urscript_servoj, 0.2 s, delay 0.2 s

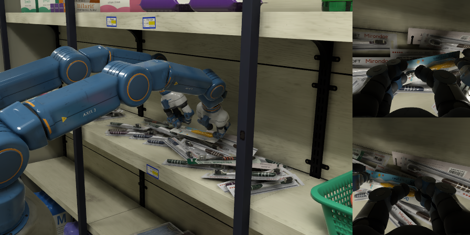R joints -12 71 -16 36 25 45 67, 761 -13 86, 48 42 -77, 34 -90 -28, 9, tips 0 -14 113, 15 15 115, -15 18 117. L joints -13 69 -36 35 32 58 85, 744 120 88, 40 -24 -89, 4 -96 28, 12, tips 0 18 114, 15 -16 116, -15 -19 117. Torso joints 287. Camera -142 -961 449, 60 76 -24, 79 -62 0
servoj([-0.2162, 1.2413, -0.2858, 0.6249, 0.4436, 0.7900, 1.1712]) # right
rq_move(236) # right
set_thumb([0.000, -0.014, 0.113]) # right
set_index([0.015, 0.015, 0.115]) # right
set_middle([-0.015, 0.018, 0.117]) # right
servoj([-0.2220, 1.2096, -0.6355, 0.6139, 0.5670, 1.0095, 1.4761]) # left
rq_move(227) # left
set_thumb([0.000, 0.018, 0.114]) # left
set_index([0.015, -0.016, 0.116]) # left
set_middle([-0.015, -0.019, 0.117]) # left
set_torso([0.287])

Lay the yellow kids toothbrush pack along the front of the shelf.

servoj([-0.2526, 1.1705, -0.2891, 0.7205, 0.4400, 0.7682, 1.1791]) # right
rq_move(241) # right
set_thumb([0.000, -0.015, 0.114]) # right
set_index([0.015, 0.015, 0.116]) # right
set_middle([-0.015, 0.015, 0.115]) # right
servoj([-0.2543, 1.1346, -0.6371, 0.7124, 0.5602, 0.9987, 1.4538]) # left
rq_move(236) # left
set_thumb([0.000, 0.017, 0.113]) # left
set_index([0.015, -0.015, 0.115]) # left
set_middle([-0.015, -0.015, 0.115]) # left
